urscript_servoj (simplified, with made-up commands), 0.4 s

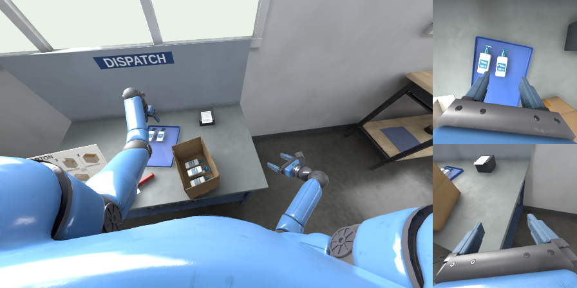R joints 36 -4 100 54 -82 104, 492 -291 152, 63 53 -57, 65 -76 0, 94. L joints 25 44 56 4 -90 159, 664 473 208, 19 1 -98, 7 -100 1, 64. Torso joints 740. Base. Camera 100 8 892, 53 6 -85, 11 -99 0
right: servoj([0.6208, -0.0650, 1.7520, 0.9355, -1.4349, 1.8066])
right: rq_move(1)
left: servoj([0.4432, 0.7704, 0.9749, 0.0784, -1.5667, 2.7793])
left: rq_move(82)
set_torso([0.740])
set_base([0.000, 0.000, 0.0000])

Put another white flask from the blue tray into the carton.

right: servoj([0.6198, -0.0643, 1.7512, 0.9349, -1.4345, 1.8073])
left: servoj([0.4478, 0.8066, 0.9006, 0.0692, -1.5242, 2.8033])
set_base([0.000, 0.000, 0.0001])
